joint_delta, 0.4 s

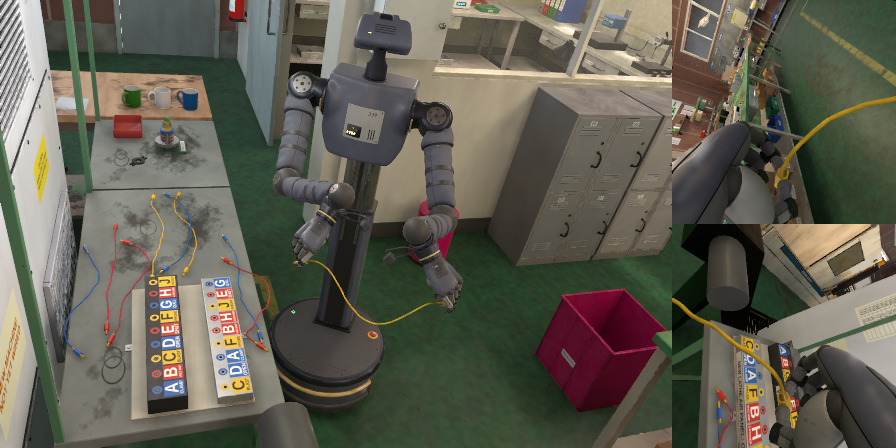R joints 45 -5 -43 80 -16 -98 36, 624 -28 269, 7 -33 -94, 99 -10 11, 2, tips 17 35 106, 18 58 108, 6 45 62, -10 44 56, -22 42 51. L joints 42 19 -19 80 -18 -97 31, 636 382 269, -16 39 -91, -81 -58 -11, 2, tips 17 -36 105, 18 -60 108, 7 -45 62, -10 -43 56, -22 -42 50. Torso joints 903. Base. Camera 1826 243 1237, -82 -13 -55, -25 96 14

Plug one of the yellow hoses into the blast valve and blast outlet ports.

R504498503484503510500498t501511493i502489494m500500500r500500500l500500500 L507496498480499509502498t501491495i502510494m500500500r500500500l500500500 B537500500
